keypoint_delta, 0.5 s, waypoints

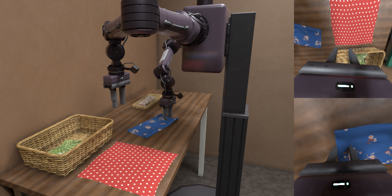R 113 476 1194, 0 100 0, -62 0 -78, 37. L -124 267 834, 0 100 0, -55 0 -84, 36. Base. Camera 489, -1 29 96, 100 3 0

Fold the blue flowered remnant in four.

R500502501498501495503500503 L500500500 B500500500
